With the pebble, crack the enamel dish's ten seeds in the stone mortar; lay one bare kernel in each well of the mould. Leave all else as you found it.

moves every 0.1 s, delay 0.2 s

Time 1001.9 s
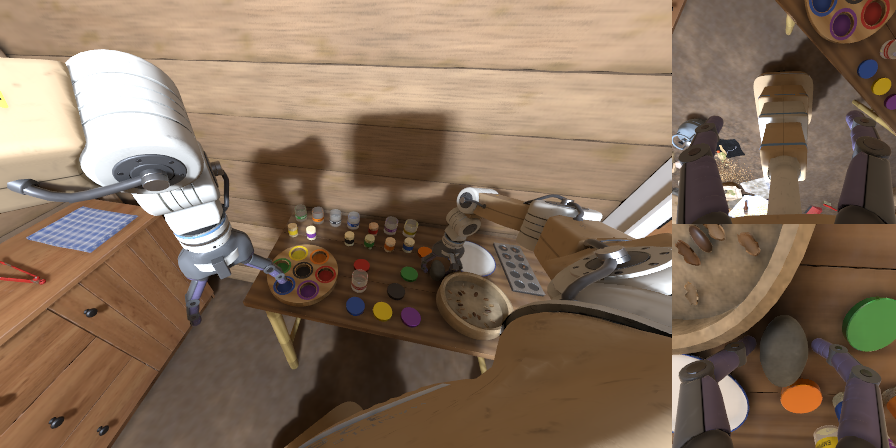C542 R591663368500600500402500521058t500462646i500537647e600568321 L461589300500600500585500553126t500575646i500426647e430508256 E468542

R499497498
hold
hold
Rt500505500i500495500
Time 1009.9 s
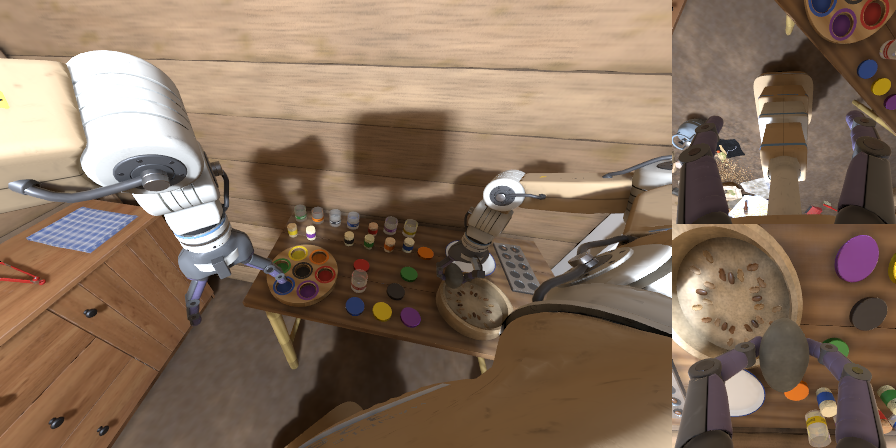C542 R589641345500600500402500520035t500474645i500525645e618543310 L461589300500600500585500553126t500575646i500426647e429508256 E468542

hold
hold
hold
hold
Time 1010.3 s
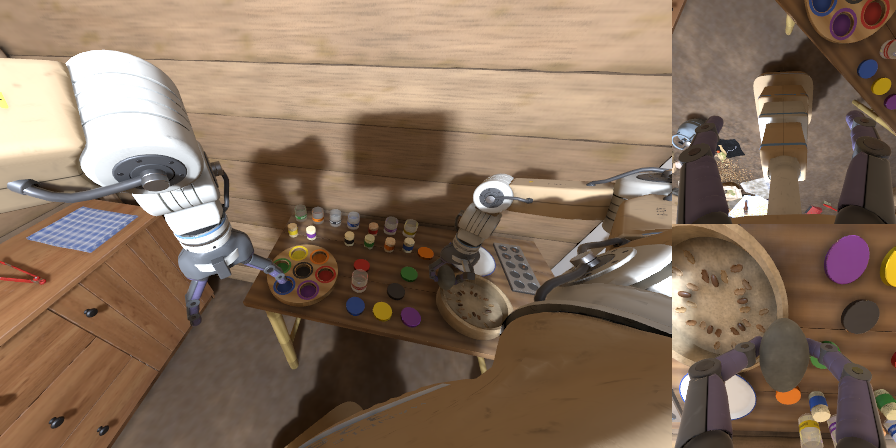C542 R584644346500600500402500520035t500474645i500525645e617549312 L461589300500600500585500553126t500575646i500426647e430508256 E468542

hold
hold
hold
hold
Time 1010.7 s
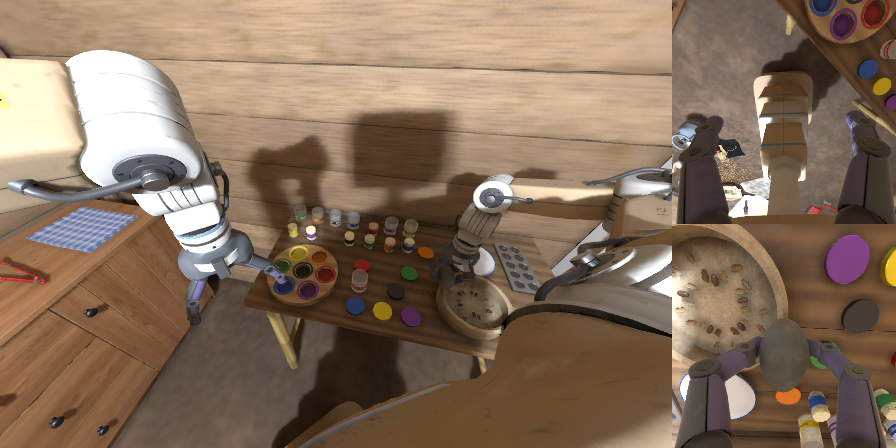C542 R584644346500600500402500520035t500474645i500525645e617549312 L461589300500600500585500553126t500575646i500426647e430508256 E468542

hold
hold
hold
hold
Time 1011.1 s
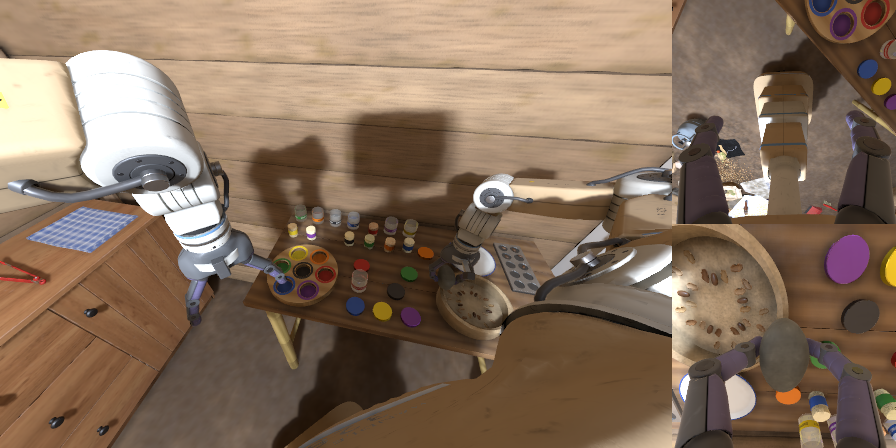C542 R584644346500600500402500520035t500474645i500525645e617549312 L461589300500600500585500553126t500575646i500426647e430508256 E468542

hold
hold
hold
hold
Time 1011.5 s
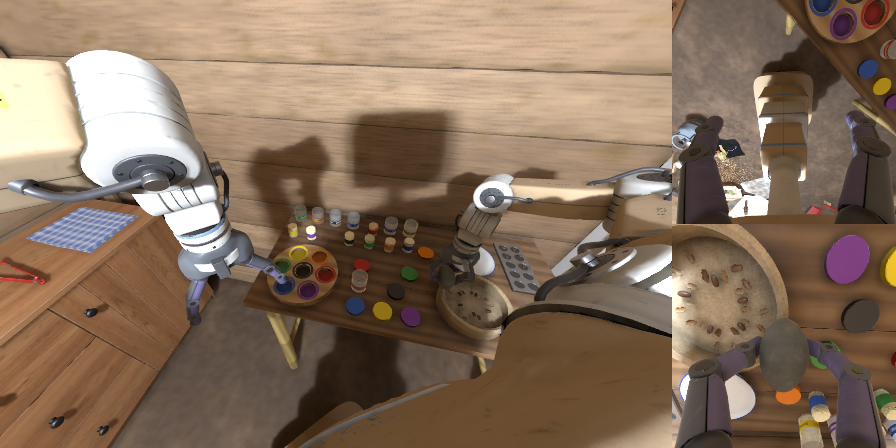C542 R584644346500600500402500520035t500474645i500525645e617549312 L461589300500600500585500553126t500575646i500426647e430508256 E468542

hold
hold
hold
hold
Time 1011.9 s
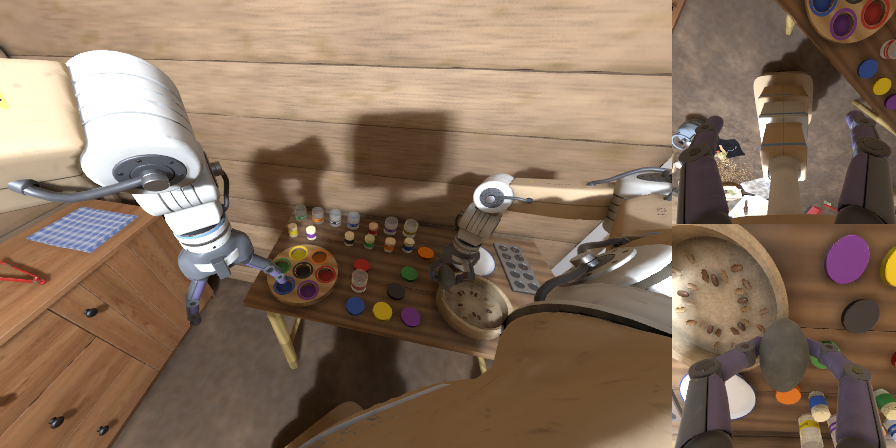C542 R584644346500600500402500520035t500474645i500525645e617549312 L461589300500600500585500553126t500575646i500426647e430508256 E468542

hold
hold
hold
hold
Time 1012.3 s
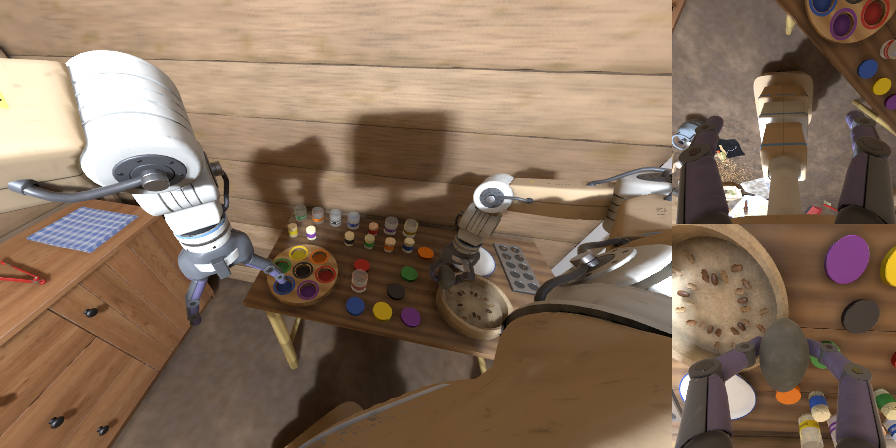C542 R584644346500600500402500520035t500474645i500525645e617549312 L461589300500600500585500553126t500575646i500426647e430508256 E468542

hold
hold
hold
hold
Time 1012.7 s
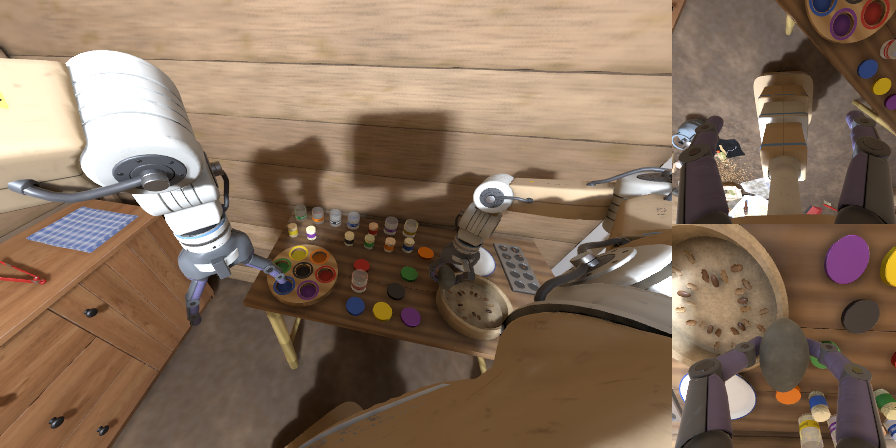C542 R584644346500600500402500520035t500474645i500525645e617549312 L461589300500600500585500553126t500575646i500426647e430508256 E468542

hold
hold
hold
hold
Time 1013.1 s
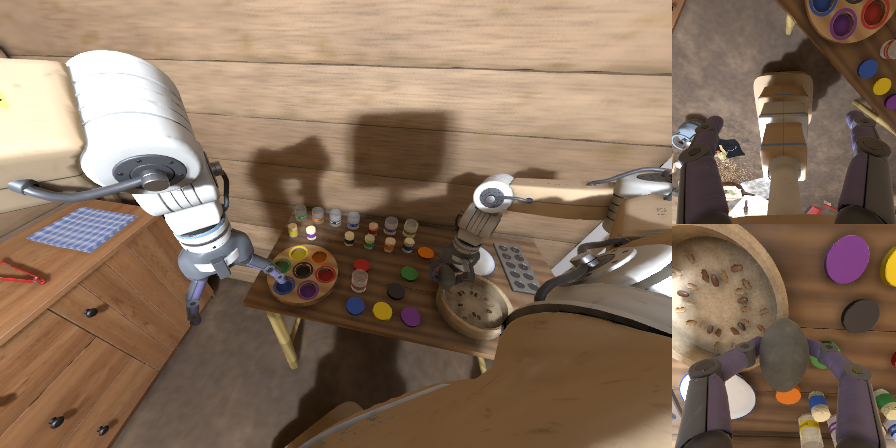C542 R584644346500600500402500520035t500474645i500525645e617549312 L461589300500600500585500553126t500575646i500426647e430508256 E468542

hold
hold
hold
hold
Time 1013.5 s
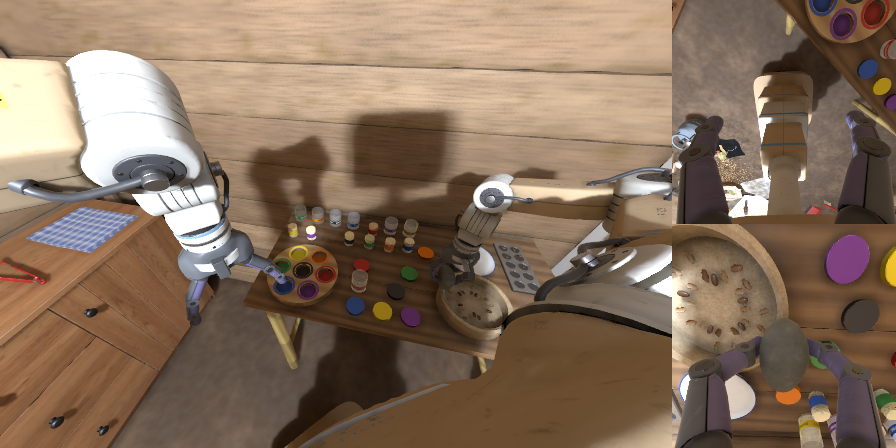C542 R584644346500600500402500520035t500474645i500525645e617549312 L461589300500600500585500553126t500575646i500426647e430508256 E468542

hold
hold
hold
hold
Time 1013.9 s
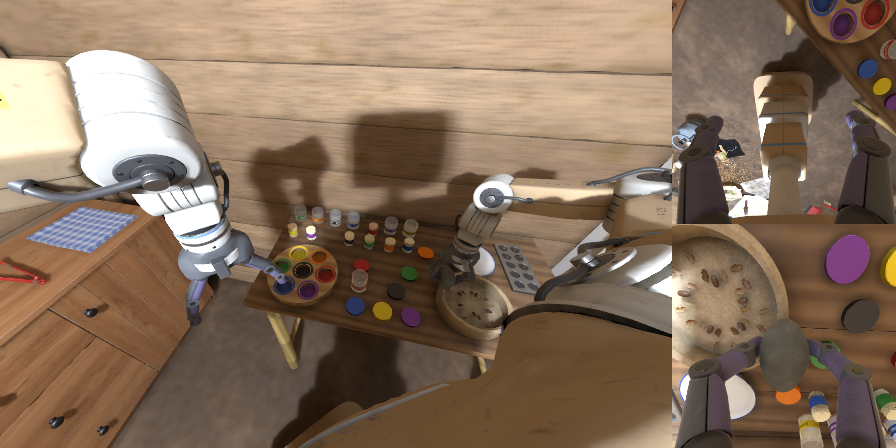C542 R584644346500600500402500520035t500474645i500525645e617549312 L461589300500600500585500553126t500575646i500426647e430508256 E468542

hold
hold
hold
hold
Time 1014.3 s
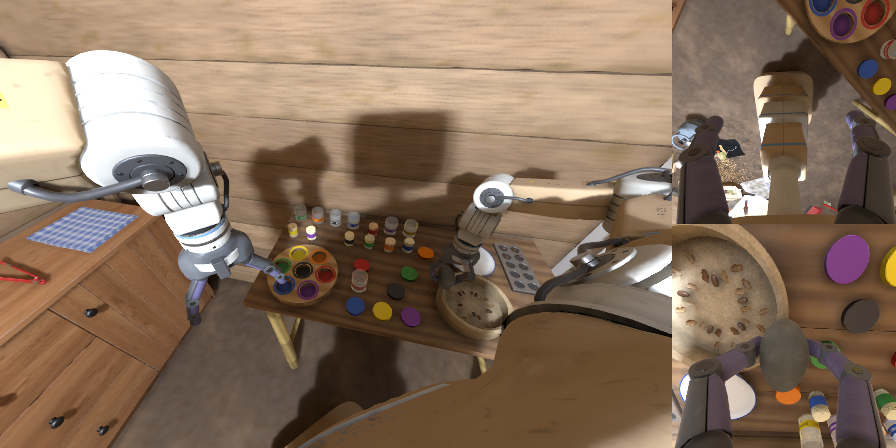C542 R584644346500600500402500520035t500474645i500525645e617549312 L461589300500600500585500553126t500575646i500426647e430508256 E468542

hold
hold
hold
hold
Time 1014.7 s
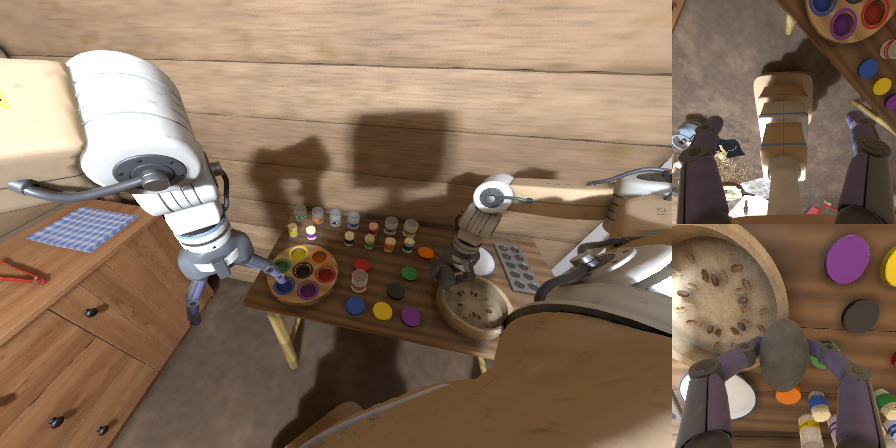C542 R584644346500600500402500520035t500474645i500525645e617549312 L461589300500600500585500553126t500575646i500426647e430508256 E468542

hold
hold
hold
hold
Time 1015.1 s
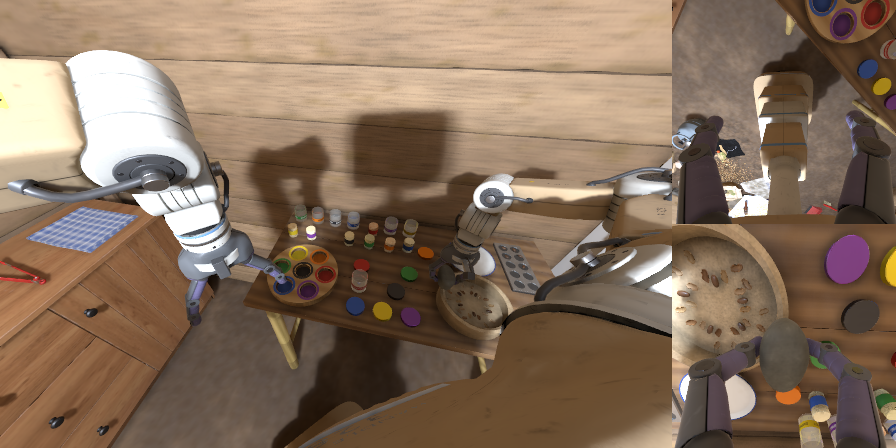C542 R584644346500600500402500520035t500474645i500525645e617549312 L461589300500600500585500553126t500575646i500426647e430508256 E468542

hold
hold
hold
hold
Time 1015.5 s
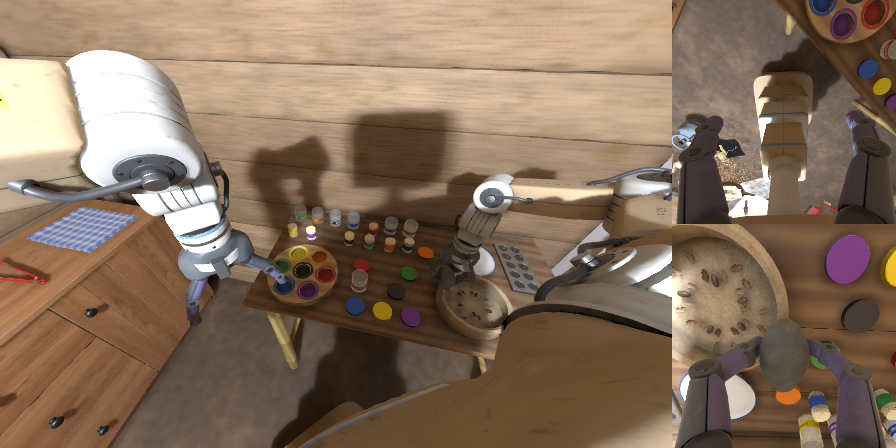C542 R584644346500600500402500520035t500474645i500525645e617549312 L461589300500600500585500553126t500575646i500426647e430508256 E468542

hold
hold
hold
hold
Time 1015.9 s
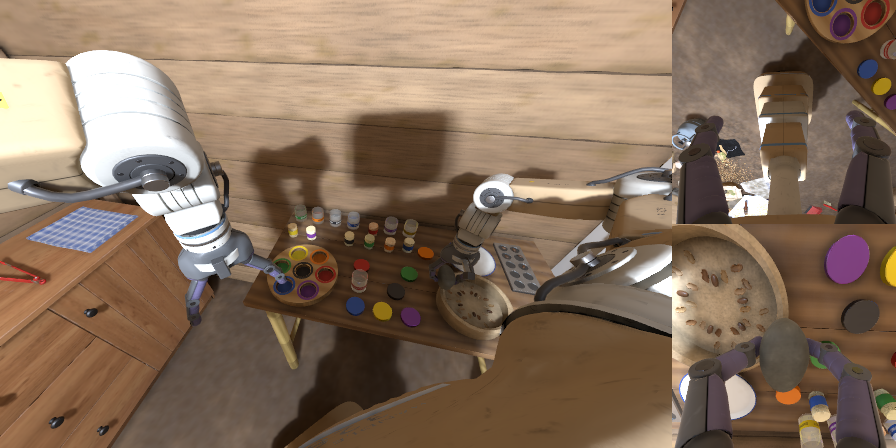C542 R584644346500600500402500520035t500474645i500525645e617549312 L461589300500600500585500553126t500575646i500426647e430508256 E468542

hold
hold
hold
hold
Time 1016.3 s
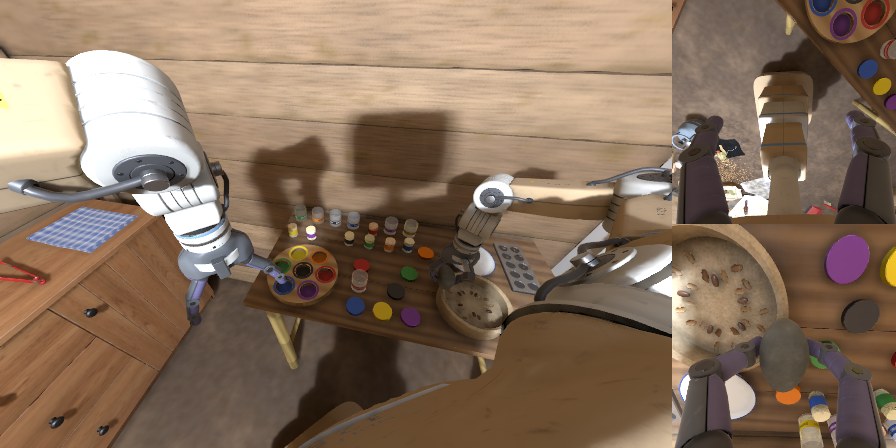C542 R584644346500600500402500520035t500474645i500525645e617549312 L461589300500600500585500553126t500575646i500426647e430508256 E468542

hold
hold
hold
hold
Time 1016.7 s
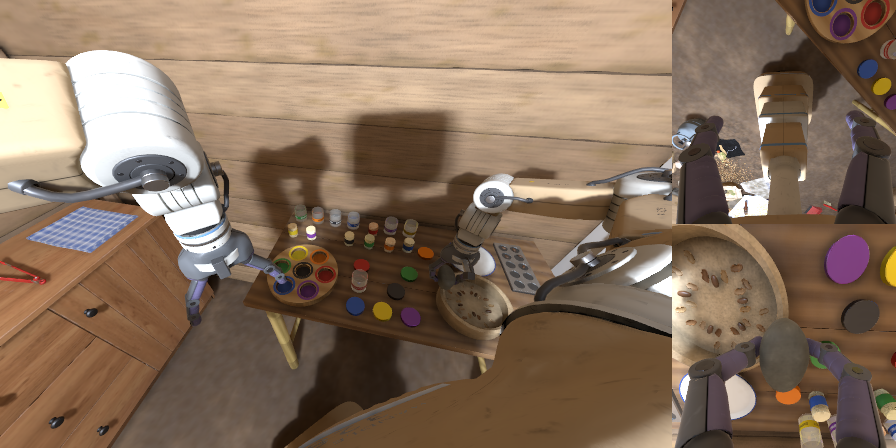C542 R584644346500600500402500520035t500474645i500525645e617549312 L461589300500600500585500553126t500575646i500426647e430508256 E468542

hold
hold
hold
hold
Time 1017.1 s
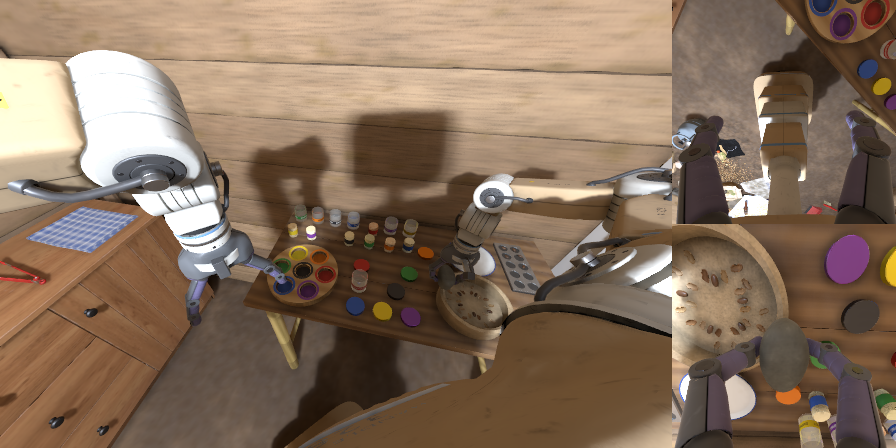C542 R584644346500600500402500520035t500474645i500525645e617549312 L461589300500600500585500553126t500575646i500426647e430508256 E468542

hold
hold
hold
hold
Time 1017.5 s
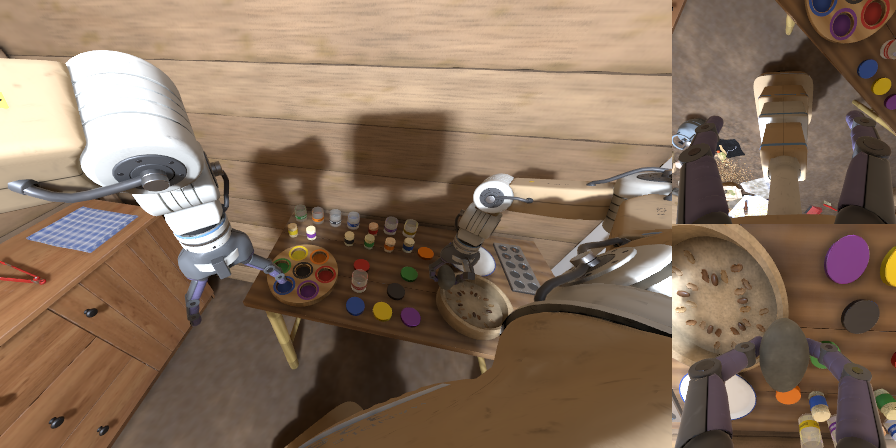C542 R584644346500600500402500520035t500474645i500525645e617549312 L461589300500600500585500553126t500575646i500426647e430508256 E468542

hold
hold
Rt500533485i500454475
hold
